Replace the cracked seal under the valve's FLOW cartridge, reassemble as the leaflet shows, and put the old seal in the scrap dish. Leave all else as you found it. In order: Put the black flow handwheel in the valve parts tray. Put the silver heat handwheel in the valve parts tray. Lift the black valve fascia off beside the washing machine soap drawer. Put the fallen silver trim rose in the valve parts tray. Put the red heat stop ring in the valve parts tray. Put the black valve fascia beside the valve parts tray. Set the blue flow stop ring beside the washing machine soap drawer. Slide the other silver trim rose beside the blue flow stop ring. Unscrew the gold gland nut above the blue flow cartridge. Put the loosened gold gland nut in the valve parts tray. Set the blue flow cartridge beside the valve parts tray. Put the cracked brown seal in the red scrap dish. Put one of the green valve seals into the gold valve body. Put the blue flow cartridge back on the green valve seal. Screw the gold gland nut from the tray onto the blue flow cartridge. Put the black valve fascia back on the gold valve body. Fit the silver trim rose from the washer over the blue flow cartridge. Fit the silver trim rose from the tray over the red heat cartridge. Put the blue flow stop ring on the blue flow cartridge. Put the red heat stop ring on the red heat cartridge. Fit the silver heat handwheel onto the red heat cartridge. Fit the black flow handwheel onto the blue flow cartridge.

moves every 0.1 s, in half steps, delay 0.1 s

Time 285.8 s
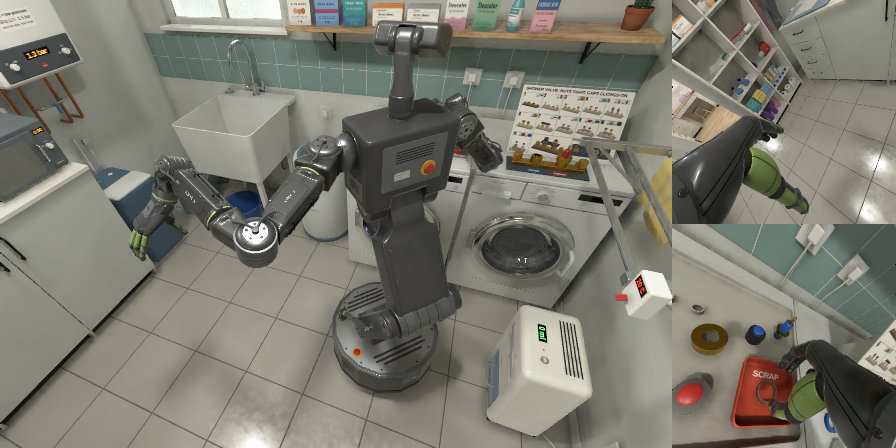C544 R631693604501600501565499576046t515516624i524577625m506577625r490541563l478539557e635673516 L372656401500600500579500561096t515512623i521394624m504394625r487393622l472396602e450628370

R439454521498470500500r500500502l500500502
R429480523500464502500e493488525
R427496523500464502500r500499501
R429498523500464500500r500499501
R429500523502464500500
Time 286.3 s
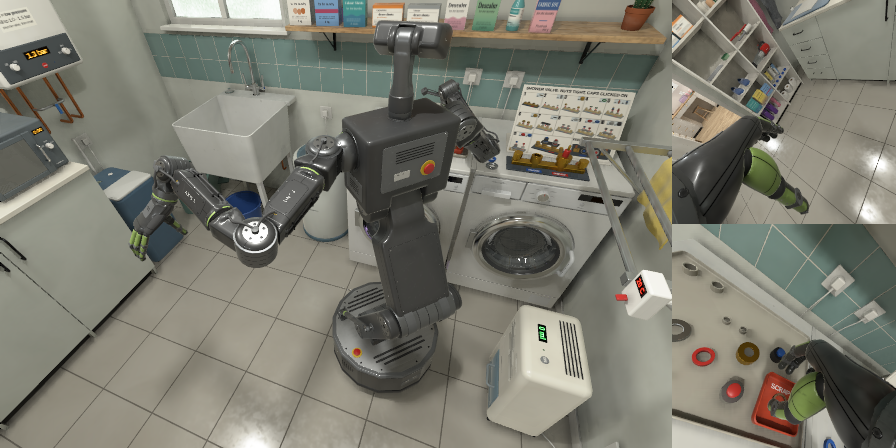C544 R615682609501600499542500591046t515516624i524577625m506577625r490541565l479539559e633668525 L372656401500600500579500561096t515512623i521394624m504394625r487393622l472396602e450628370

R427500523502464502500
R429498523500464502500
R429498523500464500500
R429498523502464500500
R429498523502464502500
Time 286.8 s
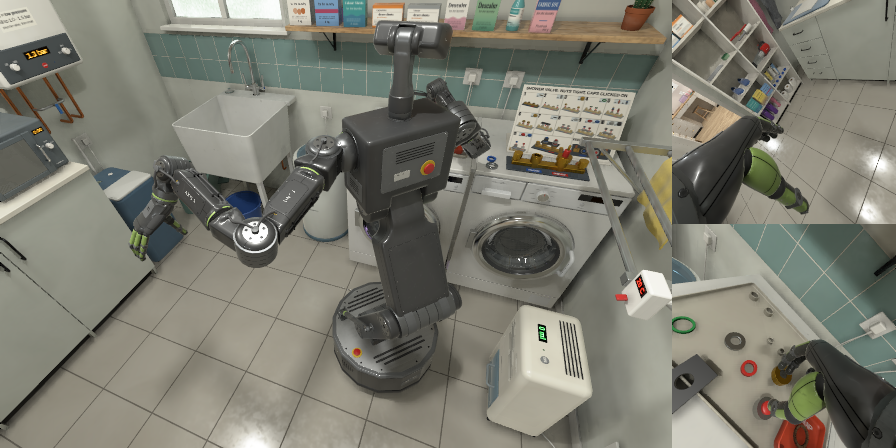C544 R595682615501600499509501600046t515516624i524577625m506577625r490540566l479539559e626668532 L372656401500600500579500561096t515512623i521394624m504394625r487393622l472396602e450628370

R429498523500464502500
R429498521500464500500
R429498521502464500500
R429498523502464500500
R429498523502464500500
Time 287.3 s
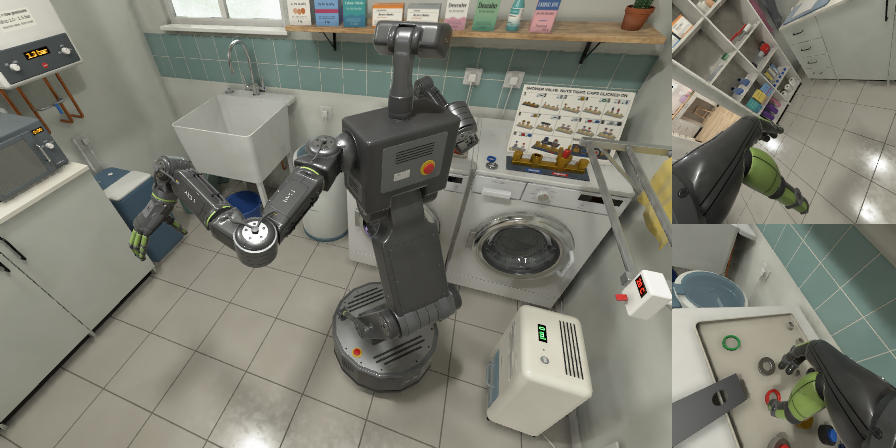C544 R575683621501600500474501597046t515516624i524577625m506577625r490540566l479539559e616666540 L371656401500600500579500561096t515512623i521394624m504394625r487393622l472396602e450628370

R429498521502464502500
R429498519500464502500
R431500522500464500500
R433516522502466500500
R437538520502468500500
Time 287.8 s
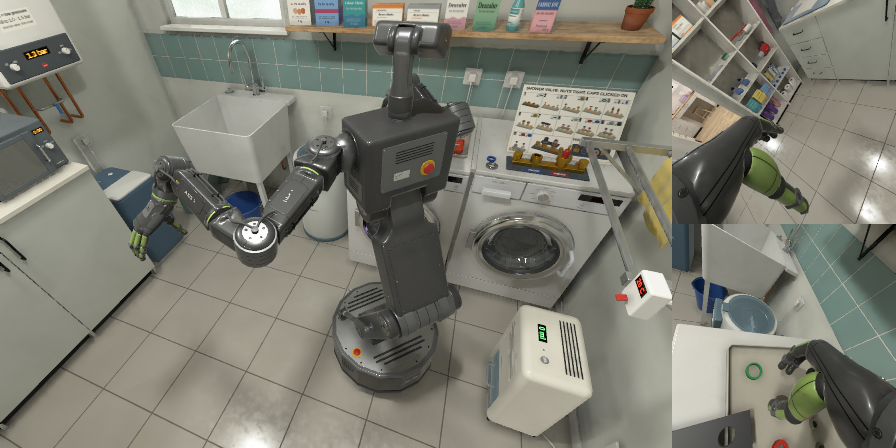C544 R555683628500600499443501582046t515516624i524577625m506577625r490540566l479539559e603662549 L371656401500600500579500561096t515512623i521394624m504394625r487393622l472396602e450628370

R456562513500476500500
R477576507500488502500
R494568501502496502500
R500546500
R502522498
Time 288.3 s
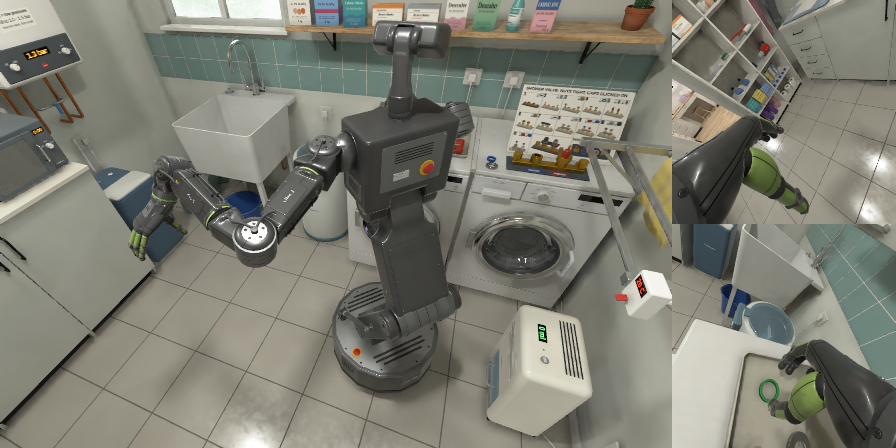C544 R544700631500600500429500570046t515516624i524577625m506577625r490540566l479539559e594664549 L371656402500600500579500561096t515512623i521394624m504394625r487393622l472396602e450628370

hold
hold
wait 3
R504498500
R506498499
hold
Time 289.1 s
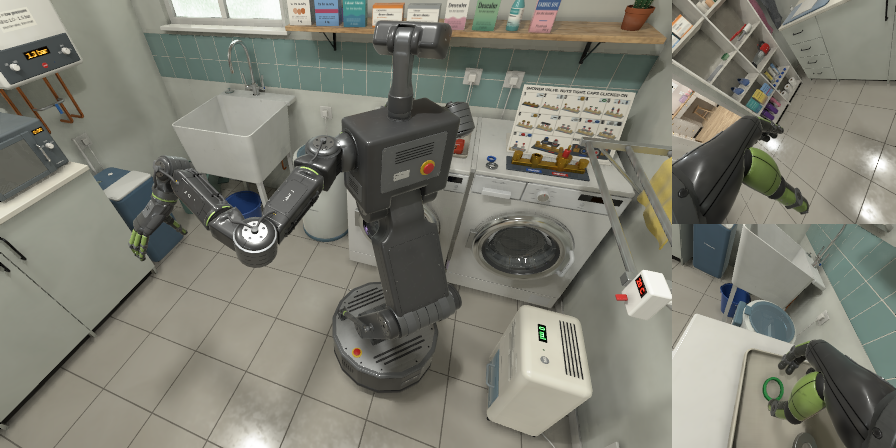C544 R544702631500600500429500570046t515516624i524577625m506577625r490540566l479539559e594664549 L371656402500600500579500561096t515512623i521394624m504394625r487393622l472396602e450628370

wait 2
Ri499502500
Rt500494501i498509502m499490495
Rt500484501i495519501m499475480
Rt500477500i494522499m500469460
R502498500t501479498i494518497m501481462
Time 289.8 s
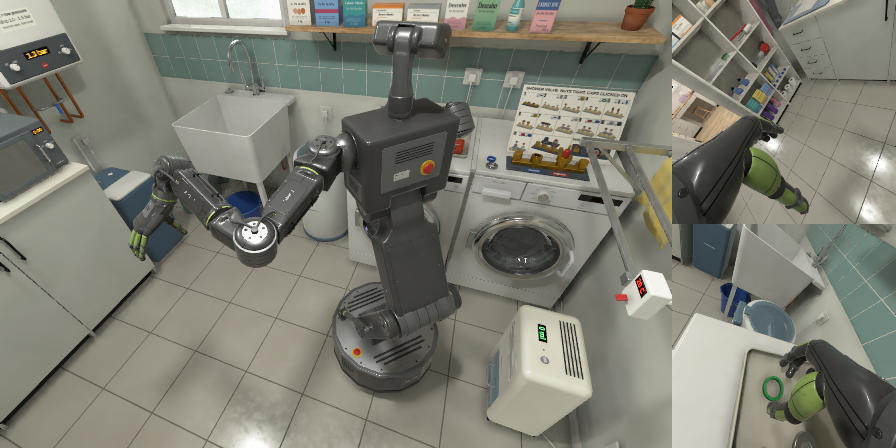C544 R545702631500600500429500570052t515509625i521588627m505564617r490540566l479539559e594664549 L371656402500600500579500561096t515512623i521394624m504394625r487393622l472396602e450628370

Rm501492476
Rm501499489
Rm500499494
Rt500499500
R506504499500504500500t499515501i499490501
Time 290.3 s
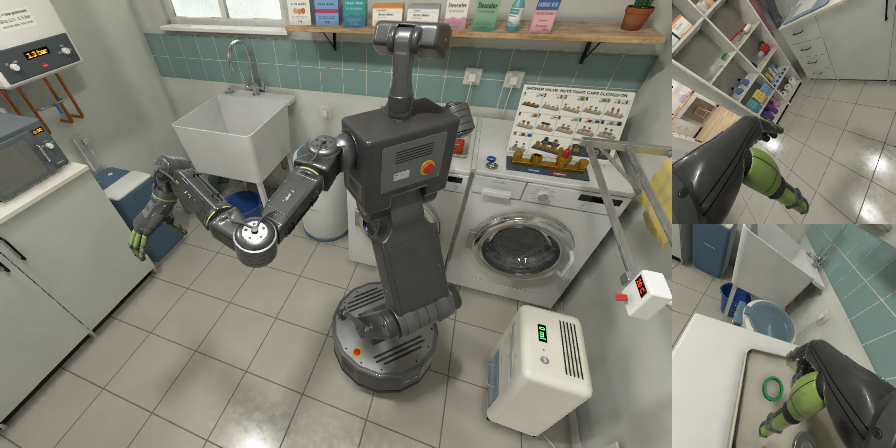C544 R545702631500600500429500570070t515488623i516604624m506543576r490540566l479539559e594664549 L371656402500600500579500561096t515512623i521394624m504394625r487393622l472396602e450628370

R515514496500514500500t500515501i500488501
R521520495500522500500i500488499
R521524495500524500500t500507496i500489490
R519526496500520500500t501510489i501487482
R510530497500510500500t500511483i501490485
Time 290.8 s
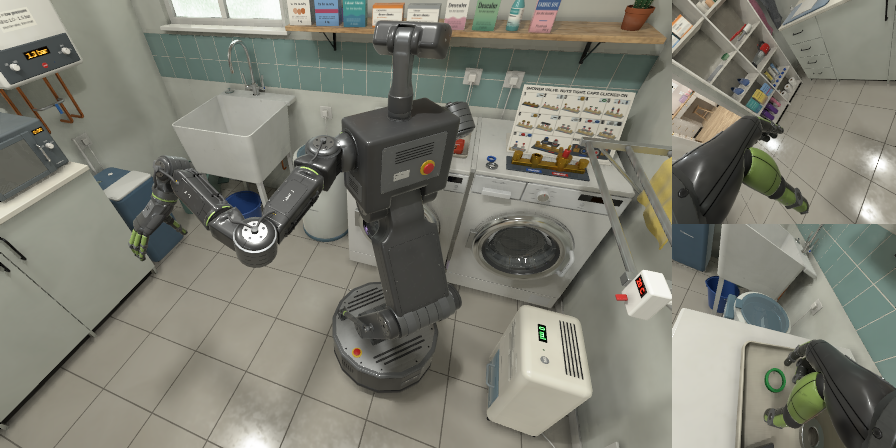C544 R548706630500600500439500580045t515504624i515587622m506543575r490540566l479539559e597668546 L371656401500600500579500561096t515512623i521394624m504394625r487393622l472396602e450628370

R502530498t500509486i501491492
R500526500t501511493i501490499
R502522500t501510498i501488500
R502518498t501511499i501490500
R502510498i501495500
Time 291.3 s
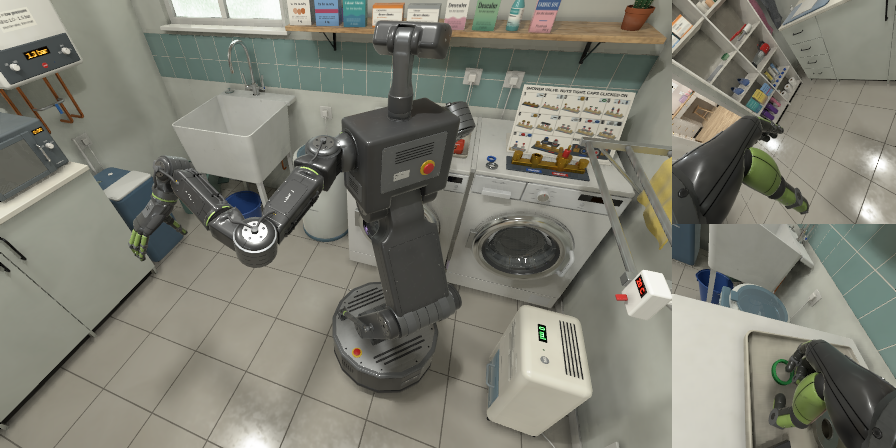C544 R549714630501600500443500582018t517522607i517568608m506543575r490540566l479539559e596670544 L371656402500600500579500561096t515512623i521394624m504394625r487393622l472396602e450628370

Rt500505500i500497500m500501500
Rt500501500
Rt500501498i501492497m500500498r500500498l500500499
Rt501509495i503486493m500500497r500500497l501500497
Rt502515493i503484491m500500497r500500497
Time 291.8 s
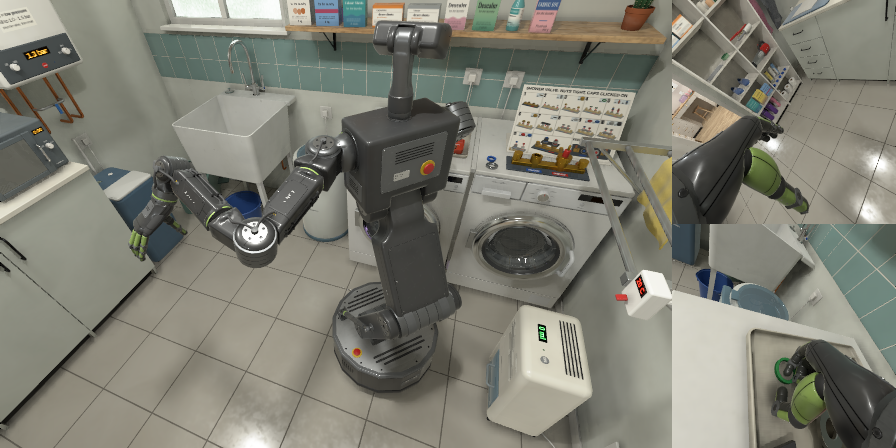C544 R549715629501600500443500582005t517531605i519558606m506543573r490540565l478539559e596671544 L371656401500600500579500561096t515512623i521394624m504394625r487393622l472396602e450628370

R502498500t500500502i498506503m500500502r500500502l500500502
R502500500t500496503i498511505m500500503r500500502l500500502
R502502500t500495503i497512505r500500502
R502502500i499504502l500500501
R502504500t500500501i499501501
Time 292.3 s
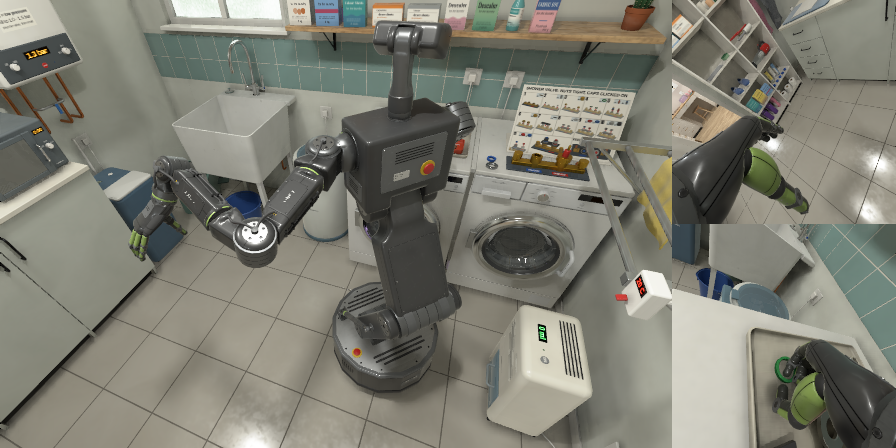C544 R549715630501600500443500582005t518532606i518562607m506543574r490540565l479539559e596671544 L371656401500600500579500561096t515512623i521394624m504394625r487393622l472396602e450628370

hold
Rt500501500
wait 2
Rt500504500i500495501
hold
Ri501495500
Rt500502500i501495500
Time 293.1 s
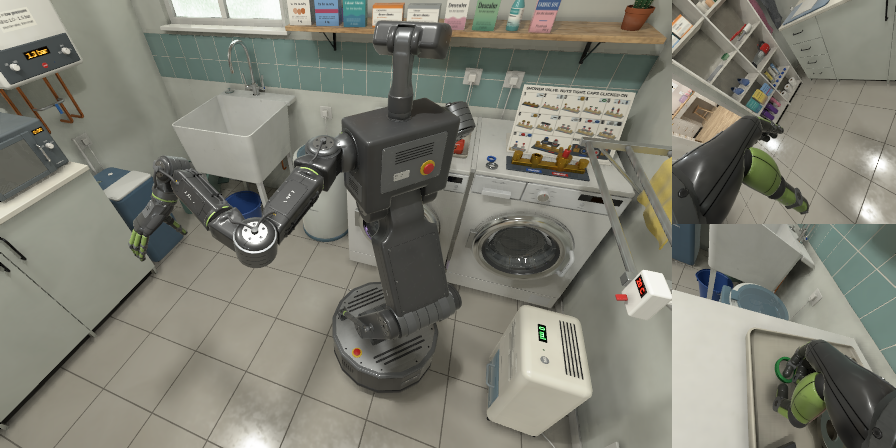C544 R549715630500600500443500582000t517536607i518558608m506543574r490540566l478539560e596671544 L371656401500600500579500561096t515512623i521394624m504394625r487393622l472396602e450628369

Ri501495500
Rt500497500i500495500
Rt500498500i499500500
R502500498t500502498i500499499m500500499r500500499l501500499
R504492499t501506498i501496498m500500497r500500497l501500497
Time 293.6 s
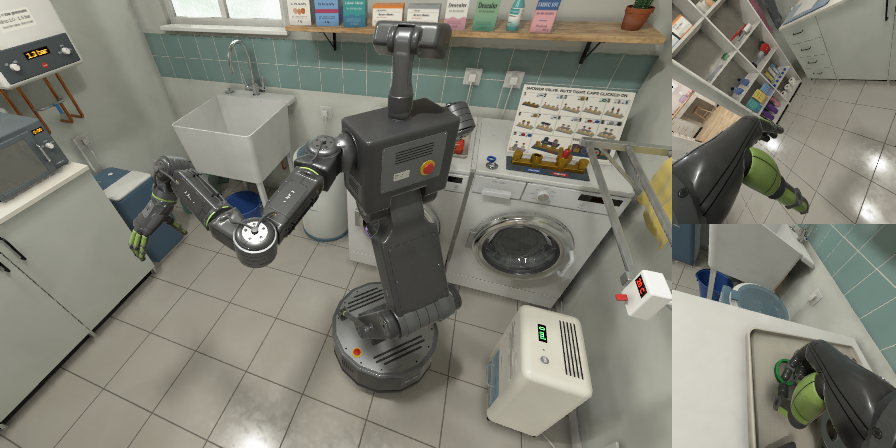C544 R549715630500600500443500582000t517535606i519553608m506543574r490540566l478539560e596671544 L371656401500600500579500561096t515512623i521394624m504394625r487393622l472396602e450628369

R504480500i501496498
R502466500m500500497r500500497l501500497
R502450498t500503499m500500497r500500497l501501497
R504428499t500501499i500498499m500500497
R515412494500504502500m500500497r500501498l500501498
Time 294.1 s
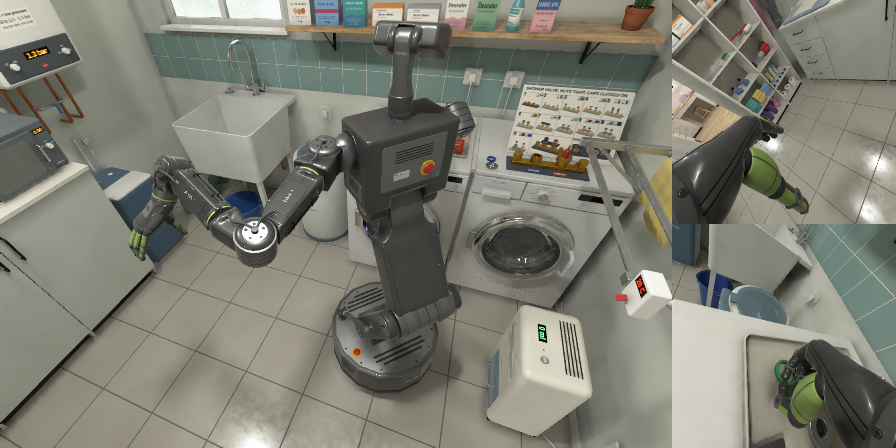C544 R549709630501600500443500582000t518537606i519553607m506544570r490540562l479539556e597669545 L371656402500600500579500561096t515512623i521394624m504394625r487393622l472396602e450628370

R532406488500508502500
R553422476498512500500r500501500
R575448465498518500500t500502500i500497499
R590472457498522500500t500503499r499501499
R596488456498522502500m500501499l500501499
